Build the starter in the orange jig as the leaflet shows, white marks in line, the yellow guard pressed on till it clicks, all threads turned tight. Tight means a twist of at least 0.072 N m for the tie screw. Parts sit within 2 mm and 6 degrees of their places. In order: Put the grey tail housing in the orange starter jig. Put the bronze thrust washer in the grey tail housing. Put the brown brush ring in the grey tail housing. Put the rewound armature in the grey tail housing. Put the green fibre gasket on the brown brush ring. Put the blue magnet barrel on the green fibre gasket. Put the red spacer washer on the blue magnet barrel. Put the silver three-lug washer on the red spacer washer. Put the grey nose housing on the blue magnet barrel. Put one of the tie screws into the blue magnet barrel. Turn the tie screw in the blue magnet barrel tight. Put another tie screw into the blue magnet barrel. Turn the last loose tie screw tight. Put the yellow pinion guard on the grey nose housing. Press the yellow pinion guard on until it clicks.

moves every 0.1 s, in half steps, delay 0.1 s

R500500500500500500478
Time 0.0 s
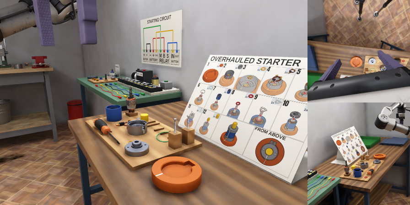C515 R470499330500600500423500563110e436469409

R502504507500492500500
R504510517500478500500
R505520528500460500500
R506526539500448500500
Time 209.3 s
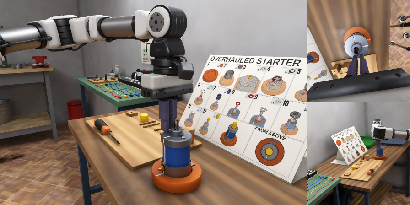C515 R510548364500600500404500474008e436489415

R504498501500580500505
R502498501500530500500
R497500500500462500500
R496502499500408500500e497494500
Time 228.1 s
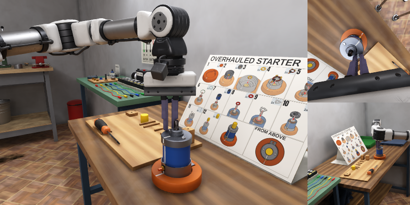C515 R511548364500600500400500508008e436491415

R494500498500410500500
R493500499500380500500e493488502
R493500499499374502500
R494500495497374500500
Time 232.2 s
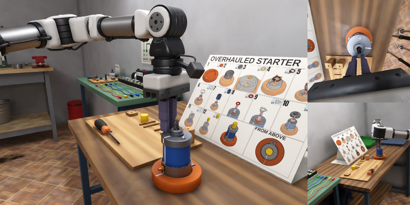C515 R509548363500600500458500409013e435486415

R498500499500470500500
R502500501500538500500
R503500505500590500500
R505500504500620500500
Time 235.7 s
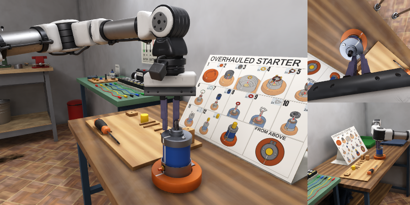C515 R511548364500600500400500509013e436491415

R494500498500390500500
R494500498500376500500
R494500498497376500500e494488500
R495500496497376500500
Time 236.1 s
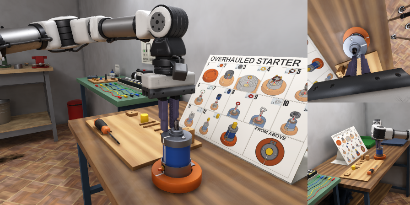C515 R510548364500600500427500432013e435488415

R495500496500400500487
R498500496500442500500
R501500498500504500500
R503500503500566500500
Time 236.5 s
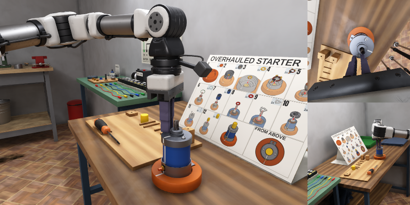C515 R509548363500600500461500408009e435486415

R503500505500608500500
R505500504501624498500
R505500504501626498500
R507500501501626498500
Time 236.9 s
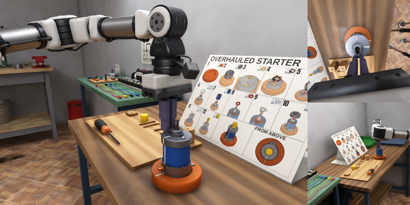C515 R510548364500600500407501463008e435489416

R506500500500602500500
R503500500500558500500
R502500501500522500500
hold
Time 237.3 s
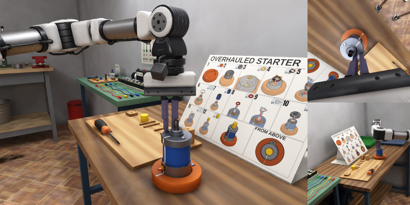C515 R511548364500600500400500509008e436491416

hold
R500500500500500500510
R500500500500500500505
hold
hold
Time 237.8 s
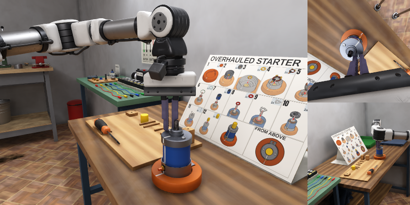C515 R511548364500600500401500510017e436491416

hold
hold
R500498500
R500494500
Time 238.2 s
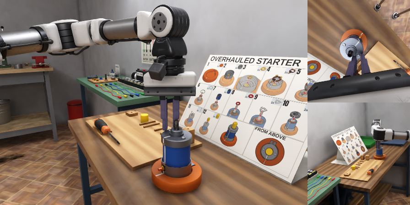C515 R511548364500600500401500510013e436491416

R500488500500492500487
R498490499500458500500e501496498
R497494497500420500500
R495500496500398500500
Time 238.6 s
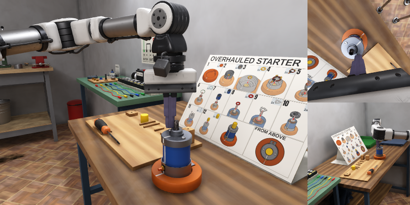C515 R510546364500600500401500483000e436490415

R494500498499394502500
R494500498499392502500
R497500497499398502500
R500500497500434500500
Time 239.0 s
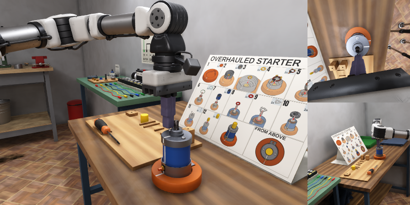C515 R510546364500600500438500422000e435486415

hold
R500504500500496500500
R500510500
R500516500
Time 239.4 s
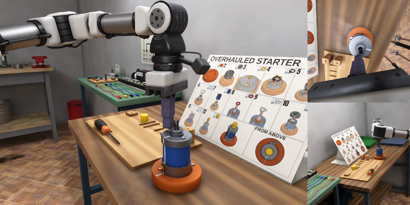C515 R510547364500600500447500415000e435486415

R498520499
R500528500
R500536500
R500538500
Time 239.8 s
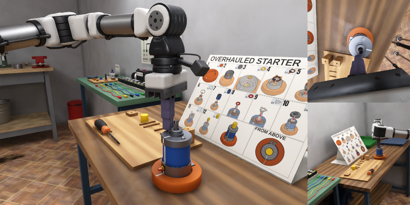C515 R510547364501600500447501415000e435486415

hold
hold
R500538500500514503500
R500538500500528503500
R500538500500536503500
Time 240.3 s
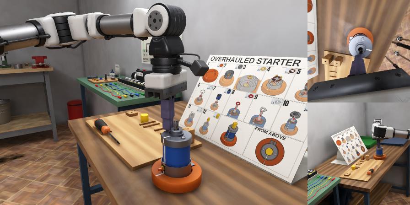C515 R510547364502600501443501418000e435487415

R502538501499536504500
R500538500499528504500
R504504501500498500500
hold
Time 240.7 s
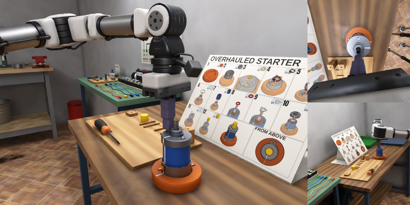C515 R510547364501600500428501431000e435487415

hold
hold
hold
R498482499499502502540
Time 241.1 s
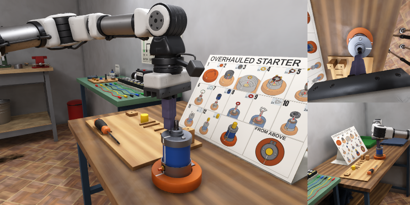C515 R510547364502600500432502426000e435487415

R496460505499502502540
R491452532500502500540
R484468565500502500540
R479498595500502500540
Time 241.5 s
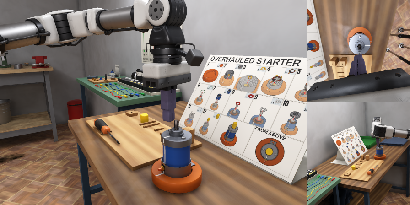C515 R509541368501600500431501427014e431484417

R474522610502502501528
R470536617502504501500
R470536617
R472536618500504500500
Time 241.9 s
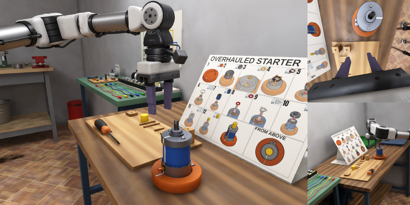C515 R504545389501600500430501429050e417488423

R472536618
R472538618502504501500
R470538617502504501500
R470536617500504500500
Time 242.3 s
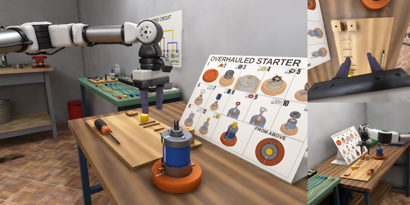C515 R498552413500600500428500431050e407493426

R472534616500504500500
R474532607
R479528592502502501500
R483522572502502501500
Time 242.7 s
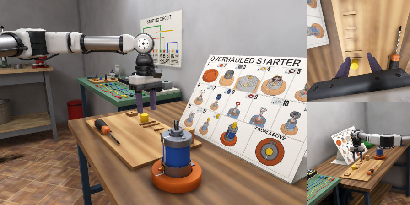C515 R492559438500600499426499432050e403497427

R488516553
R494510529
hold
hold
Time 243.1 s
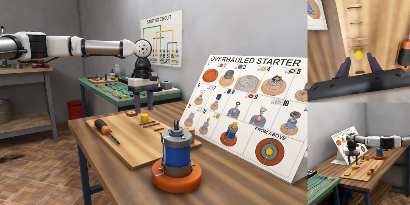C515 R490562445499600500426499433050e402498427

hold
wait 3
R500518500
R500536500
R500544500
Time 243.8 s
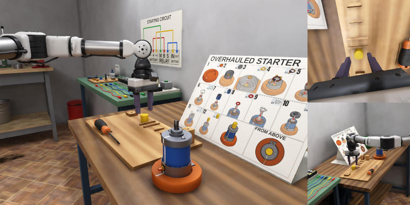C515 R490565445499600500426499433050e402500427

R500534500
R500518500
hold
R500500500
